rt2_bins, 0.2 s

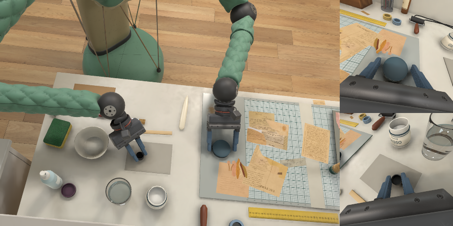R 720 -413 23, 72 -3 -69, -5 -100 -1, 27. L 886 -169 25, 64 -53 -56, -64 -77 0, 82. Camera 962 -574 1020, -27 32 -91, 65 76 7

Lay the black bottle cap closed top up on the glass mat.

0 128 129 141 141 134 121 200 127 129 146 122 127 128 66
